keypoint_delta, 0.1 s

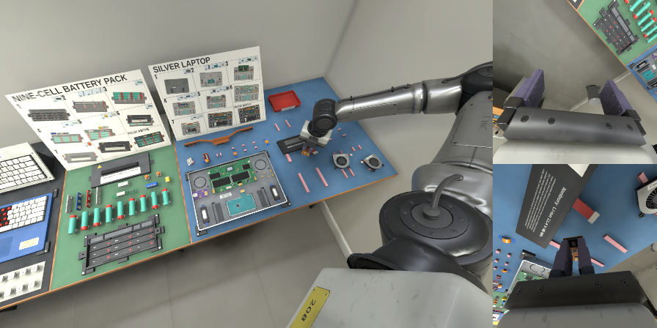R 242 613 406, 0 100 0, 90 0 -43, 13. L -530 278 -129, 0 100 0, 67 0 74, 94. Base. Head -48 62. Camera 694, 0 88 47, 100 0 0

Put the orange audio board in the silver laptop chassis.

R442502467509500505491500495 L500500500 E500500
